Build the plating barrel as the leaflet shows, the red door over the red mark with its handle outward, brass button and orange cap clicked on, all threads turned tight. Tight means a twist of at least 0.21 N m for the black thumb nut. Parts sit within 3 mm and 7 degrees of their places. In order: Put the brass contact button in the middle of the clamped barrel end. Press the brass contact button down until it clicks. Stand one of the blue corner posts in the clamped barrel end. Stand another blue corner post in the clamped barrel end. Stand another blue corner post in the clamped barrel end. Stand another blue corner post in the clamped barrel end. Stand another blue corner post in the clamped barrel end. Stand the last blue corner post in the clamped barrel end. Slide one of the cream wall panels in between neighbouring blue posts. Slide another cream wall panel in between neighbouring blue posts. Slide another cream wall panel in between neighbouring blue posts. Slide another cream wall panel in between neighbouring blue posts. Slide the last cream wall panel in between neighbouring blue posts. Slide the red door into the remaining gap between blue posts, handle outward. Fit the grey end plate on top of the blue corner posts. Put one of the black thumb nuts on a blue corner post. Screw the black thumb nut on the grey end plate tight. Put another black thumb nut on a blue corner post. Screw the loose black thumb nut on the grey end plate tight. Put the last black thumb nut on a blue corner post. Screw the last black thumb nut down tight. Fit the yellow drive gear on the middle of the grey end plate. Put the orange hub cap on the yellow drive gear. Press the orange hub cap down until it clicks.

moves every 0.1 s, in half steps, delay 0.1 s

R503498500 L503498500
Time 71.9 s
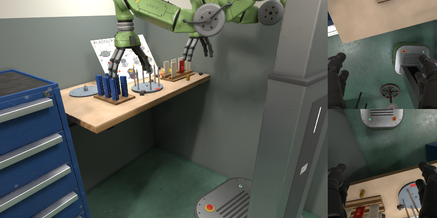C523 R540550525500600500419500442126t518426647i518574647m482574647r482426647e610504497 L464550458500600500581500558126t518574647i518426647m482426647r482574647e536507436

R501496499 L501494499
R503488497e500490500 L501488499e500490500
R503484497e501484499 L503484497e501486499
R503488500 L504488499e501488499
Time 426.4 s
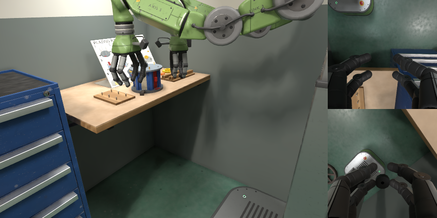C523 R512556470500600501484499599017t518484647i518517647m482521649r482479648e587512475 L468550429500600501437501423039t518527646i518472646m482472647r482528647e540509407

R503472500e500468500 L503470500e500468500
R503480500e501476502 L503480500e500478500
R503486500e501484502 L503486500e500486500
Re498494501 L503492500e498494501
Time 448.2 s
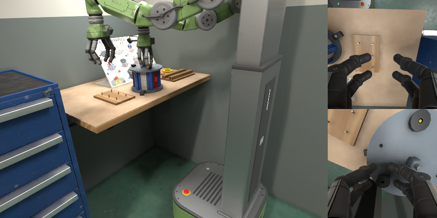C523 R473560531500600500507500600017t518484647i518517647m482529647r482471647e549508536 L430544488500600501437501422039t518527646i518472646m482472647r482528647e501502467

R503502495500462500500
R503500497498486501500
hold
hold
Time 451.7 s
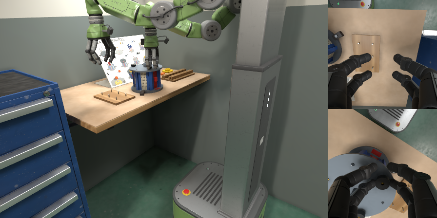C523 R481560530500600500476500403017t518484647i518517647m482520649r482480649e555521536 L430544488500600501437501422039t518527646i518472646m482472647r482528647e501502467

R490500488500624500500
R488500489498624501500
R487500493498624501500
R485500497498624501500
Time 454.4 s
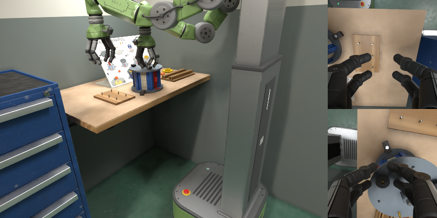C523 R475559527500600500409500542017t518484647i518517647m482529647r482471647e548523534 L430544488500600501437501422039t518527646i518472646m482472647r482528647e501502467

R521500501500376500500
R519498505501376502500
R518498509501376502500
R516500513502376499500
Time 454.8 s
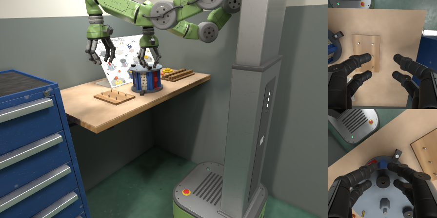C523 R479559527499600500410499457017t518484647i518517647m482529647r482471647e552522535 L430544488500600501437501422039t518527646i518472646m482472647r482528647e501502467

R514500514502376499500
R511500517500376500500
R508498519500376500500
R502498519500376500500
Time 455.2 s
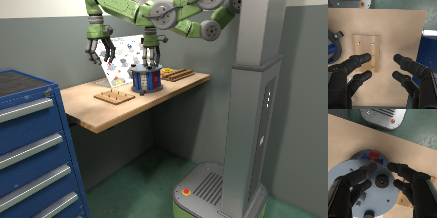C523 R481559530500600500476500403017t518484647i518517647m482529647r482471647e555521536 L430544488500600501437501422039t518527646i518472646m482472647r482528647e501502467

R498498517501376502500
R493500516501376502500
R491500515500376500500
R489498512500376500500
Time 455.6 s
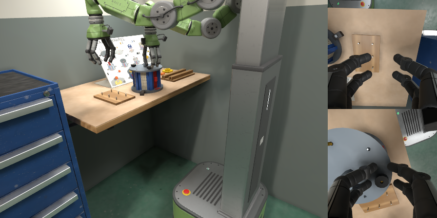C523 R481559534500600500560500420017t518484647i518517647m482529647r482471647e555518537 L430544488500600501437501422039t518527646i518472646m482472647r482528647e501502467

R486498508501376502500
R485498504501378502500
R484498500501378502500
R485498497501376502500
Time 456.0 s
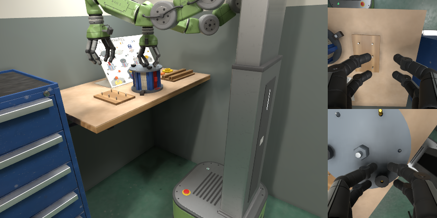C523 R477559535500600500600500496017t518484647i518517647m482529647r482471647e553513537 L430544488500600501437501422039t518527646i518472646m482472647r482528647e501502467

R487498493500376500500
R488498489500376500500
R490500485498376501500
R495502484500376503500
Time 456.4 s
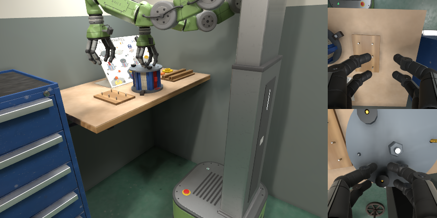C523 R474559534500600500566500575017t518484647i518517647m482529647r482471647e550509537 L430544488500600501437501422039t518527646i518472646m482472647r482528647e501502467

R499504483501380502500
R503504485500402500500
R504502489500428500500
R503502495500460500500
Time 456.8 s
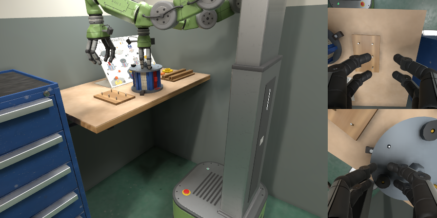C523 R473560530500600500490500600017t518484647i518517647m482529647r482471647e549506536 L430544488500600501437501422039t518527646i518472646m482472647r482528647e501502467

hold
hold
hold
Rm500493501r500506502
hold
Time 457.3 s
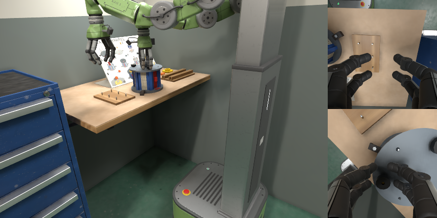C523 R473561530500600500473500596017t518484647i518517647m482529647r482471647e550506535 L430544488500600501437501422039t518527646i518472646m482472647r482528647e501502467

Rm500492501r500507501
Rm500491499r500510499
Rm500490499r500510499
Rm500489498r500510499
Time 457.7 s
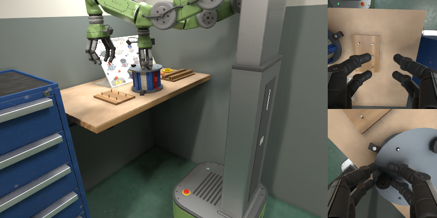C523 R473561530500600500473500596017t518484647i518517647m482522648r482478648e550506535 L430544488500600501437501422039t518527646i518472646m482472647r482528647e501502467

Rr500510498
Rr500511498
hold
Rr500510497
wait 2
R501500504498524501500e501490502 Le498502501
R502500509498552501500
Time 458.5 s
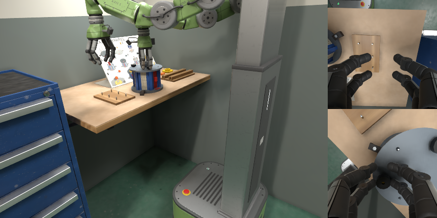C523 R473560530500600500473500596017t518484647i518517647m482521649r482481649e549506535 L430544488500600501437501422039t518527646i518472646m482472647r482528647e501502467

R503500513500586500500
R505500516500610500500
R509500518500620500500
R514500517500624500500
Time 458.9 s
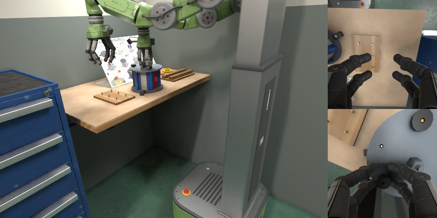C523 R473560532500600500528500596017t518484647i518517647m482521649r482481649e550506536 L430544488500600501437501422039t518527646i518472646m482472647r482528647e501502467

R517500515500624500500
R519498511500624500500
R521498507500624500500
R521500504500624500500
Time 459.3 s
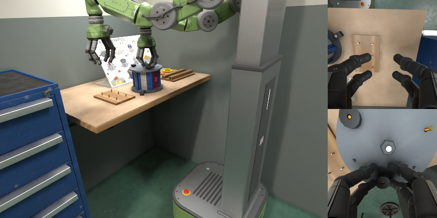C523 R475560535500600499592501539017t518484647i518517647m482520649r482480649e552510537 L430544488500600501437501422039t518527646i518472646m482472647r482528647e501502467

R523500500500622500500
R522500495500624500500
R521500491499624498500
R518500488499624498500
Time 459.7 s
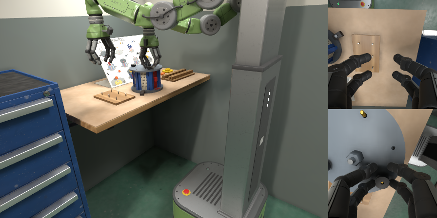C523 R479561535499600500589501454017t518484647i518517647m482520649r482479649e555515537 L430544488500600501437501422039t518527646i518472646m482472647r482528647e501502467

R513500484499622498500
R509498482499624498500
R506498482499624498500
R503500482500624500500
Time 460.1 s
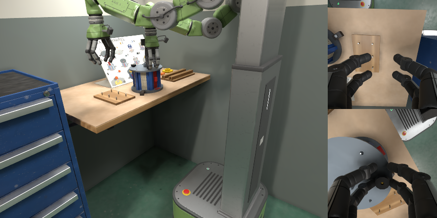C523 R481561532499600500520500402017t518484647i518517647m482519649r482479649e556518536 L430544489500600501437501422039t518527646i518472646m482472647r482528647e501502467

R498500481500622500500
R495498484500624500500
R492498486497624500500
R488500489498624501500
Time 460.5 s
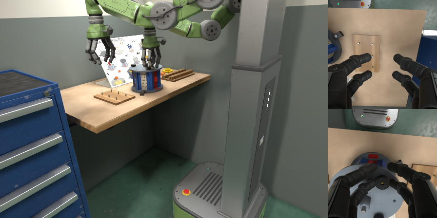C523 R481561528500600501437500422017t518484647i518517647m482520649r482480649e554521535 L430544488500600501437501422039t518527646i518472646m482472647r482528647e501502467

R485500491500624500500
R485498497500624500500
R486498501498624501500
R485500504498620501500
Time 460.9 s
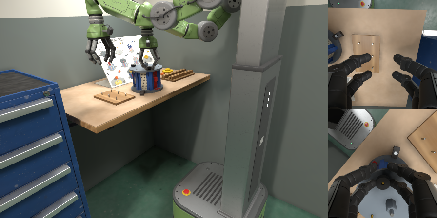C523 R477561527500600500400500500017t518484647i518517647m482520649r482481649e550522534 L430544489500600501437501422039t518527646i518472646m482472647r482528647e501502467

R489500506500600500500
R494498505500574500500
R498498504498540501500
hold
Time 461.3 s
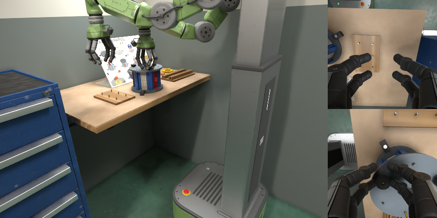C523 R474561528500600500424500565017t518484647i518517647m482521649r482481649e547522534 L430544489500600501437501422039t518527646i518472646m482472647r482528647e501502467

hold
hold
Rm500509500r500491500
Rr500492500
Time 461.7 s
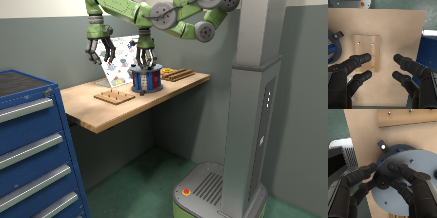C523 R474561528500600500428500570017t518484647i518517647m482521649r482481649e547522535 L430544488500600501437501422039t518527646i518472646m482472647r482528647e501502467

hold
Rm500506499r500492499
Rm500502499r500496499
Rm500500498
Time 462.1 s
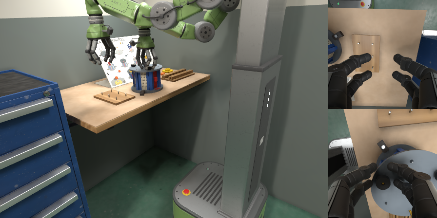C523 R474561528500600500428500570017t518484647i518517647m482530648r482472648e547522535 L430544488500600501437501422039t518527646i518472646m482472647r482528647e501502467

Rr500500499
hold
Rr500500499
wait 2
R506498498500476500500
R509496495501448502500
R515496493501416502500
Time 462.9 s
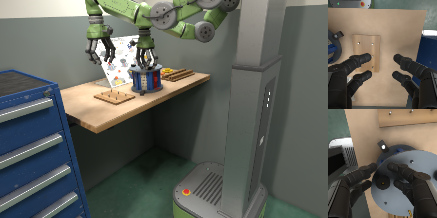C523 R474561528500600500424500565017t518484647i518517647m482529647r482471647e547522535 L430544488500600501437501422039t518527646i518472646m482472647r482528647e501502467

R519496495500394500500
R522498498502382499500
R521498501500378500500
R521500504500376500500
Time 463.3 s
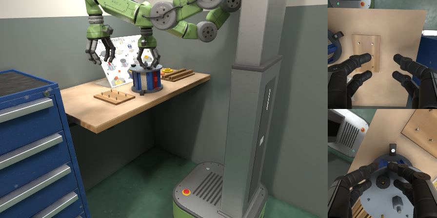C523 R477560527500600500400500501017t518484647i518517647m482529647r482471647e550522534 L430544488500600501437501422039t518527646i518472646m482472647r482528647e501502467

R518500509500378500500
R516500513500378500500
R514498514500378500500
R511498517501378502500
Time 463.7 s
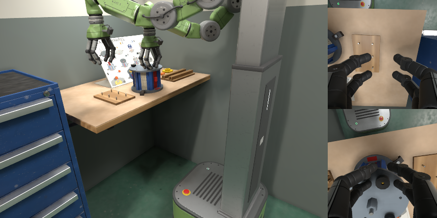C523 R481560528500600500435499424017t518484647i518517647m482529647r482471647e554521535 L430544488500600501437501422039t518527646i518472646m482472647r482528647e501502467

R507498518501378502500
R502500519502378499500
R498500517502378499500
R494498518500378500500
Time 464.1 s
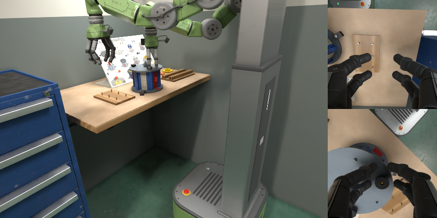C523 R482560532500600500517500401017t518484647i518517647m482529647r482471647e556519536 L430544488500600501437501422039t518527646i518472646m482472647r482528647e501502467

R491498515500378500500
R489498512501378502500
R486500508501378502500
R485498504500378500500
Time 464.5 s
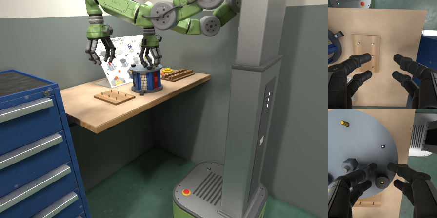C523 R479560535500600500586500450017t518484647i518517647m482529647r482471647e554515537 L430544489500600501437501422039t518527646i518472646m482472647r482528647e501502467

R486498501500378500500
R485498497500378503500
R487498493500378503500
R488498489500378500500
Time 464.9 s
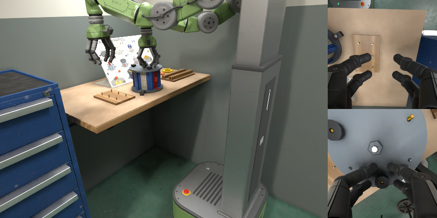C523 R476560535500600500594500534017t518484647i518517647m482529647r482471647e552511537 L430544488500600501437501422039t518527646i518472646m482472647r482528647e501502467

R492500486500378500500
R493502485501378502500
R497502484500382503500
R502504486500402500500
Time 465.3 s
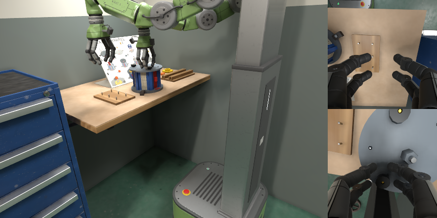C523 R473561532500600500534500594017t518484647i518517647m482529647r482471647e550508536 L430544488500600501437501422039t518527646i518472646m482472647r482528647e501502467

R502504490500428500500
R503502495500462500500
hold
R503498500498498501500
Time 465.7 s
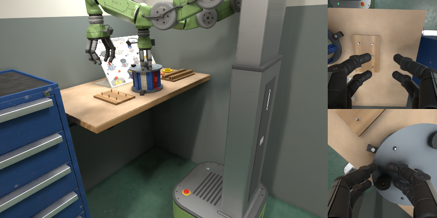C523 R473562530500600500481500598017t518484647i518517647m482529647r482471647e550506535 L430544488500600501437501422039t518527646i518472646m482472647r482528647e501502467

hold
hold
R501498502
hold
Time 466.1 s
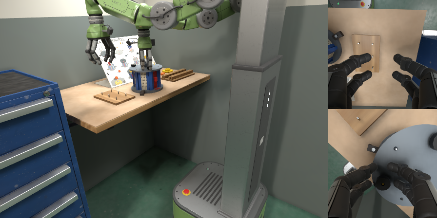C523 R473562530500600500480500598017t518484647i518517647m482529647r482471647e550506536 L430544488500600501437501422039t518527646i518472646m482472647r482528647e501502467

R501498502
hold
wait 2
Rm500489501r500511501
Rm500480494r500520494
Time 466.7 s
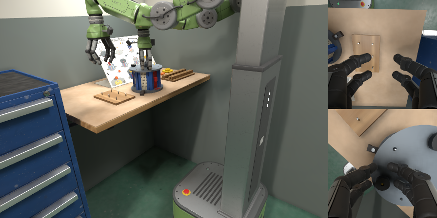C523 R473561530500600500480500598017t518484647i518517647m482529647r482471647e550506536 L430544488500600501437501422039t518527646i518472646m482472647r482528647e501502467

Rm500480494r500520494
Rm500480493r500520493
Rm500480492r500520492
hold
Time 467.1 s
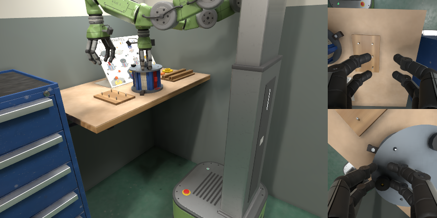C523 R473562530500600500480500598017t518484647i518517647m482520646r482480646e550506536 L430544488500600501437501422039t518527646i518472646m482472647r482528647e501502467

hold
hold
hold
R503498503500524500500
R502498509500550500500
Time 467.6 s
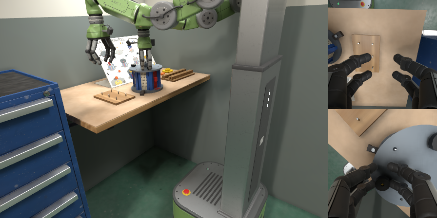C523 R473562530499600500481500598017t518484647i518517647m482519646r482480646e550506536 L430544488500600501437501422039t518527646i518472646m482472647r482528647e501502467

R503496513500580500500
R507496518500602500500
R511498517500614500500
R514498514500616500500
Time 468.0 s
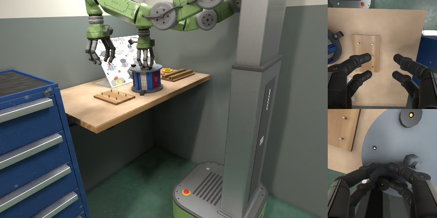C523 R473562533499600500541500591017t518484647i518517647m482519646r482480646e550508536 L430544488500600501437501422039t518527646i518472646m482472647r482528647e501502467

R518496513500616500500
R519498511499616498500
R521498507499616498500
R522496502500616500500
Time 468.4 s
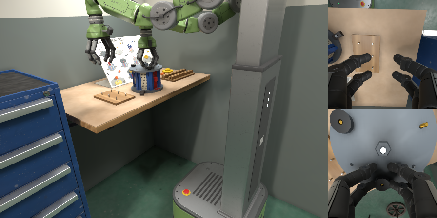C523 R476562536500600500595500531017t518484647i518517647m482519646r482480646e552512537 L430544488500600501437501422039t518527646i518472646m482472647r482528647e501502467

R522496498500616500500
R522498495499616498500
R521498491499616498500
R518496488500616500500
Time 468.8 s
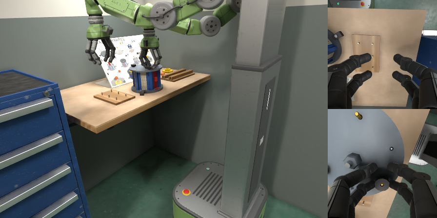C523 R480562535500600500587500450017t518484647i518517647m482519646r482479646e555516537 L429544488500600501437501422039t518527646i518472646m482472647r482528647e501502467

R516496485500616500500
R512496483500616500500e502508496
R508496481498616501500e497506497
R505496481498612501500e496506495
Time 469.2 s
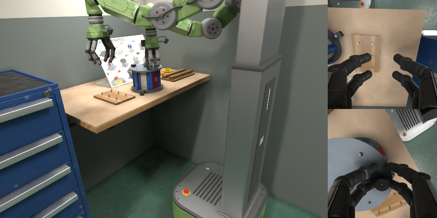C523 R482562532500600501522501402017t518484647i518517647m482519646r482479646e557518536 L429544488500600501437501422039t518527646i518472646m482472647r482528647e501502467

R503496485498594501500
R501496489498568501500
R502496493500538500500
hold
